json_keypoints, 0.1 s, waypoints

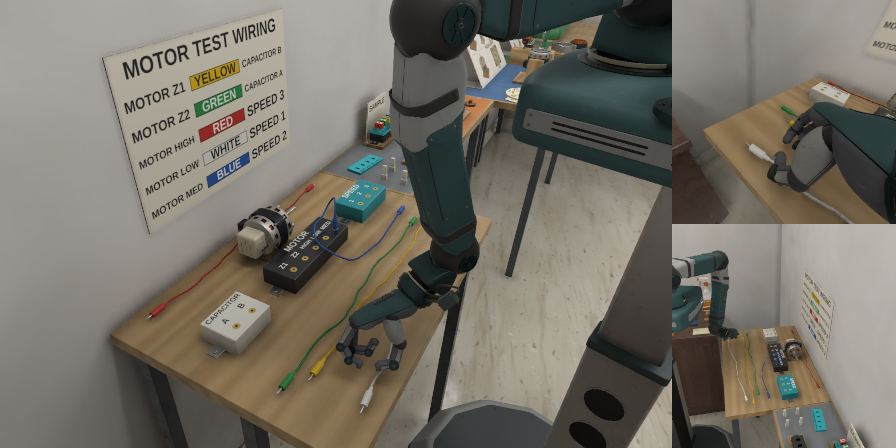R 194 396 869, -27 42 -87, 84 54 0, 8, tips 18 30 106, 18 64 108, 6 44 74. Camera -113 794 1492, 57 -60 -56, -72 -69 0
{"arm": {"points": [226.4, 345.2, 973.3, 181.7, 387.9, 869.4, 205.5, 403.3, 869.4], "thumb": [17.8, 30.3, 106.0], "index": [17.8, 63.8, 107.7], "middle": [6.5, 43.7, 73.9]}}

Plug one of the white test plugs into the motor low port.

{"arm": {"points": [218.8, 354.4, 967.5, 174.6, 396.5, 863.2, 198.4, 412.1, 863.3], "thumb": [17.8, 30.5, 106.5], "index": [17.8, 63.8, 107.6], "middle": [6.4, 43.7, 74.1]}}
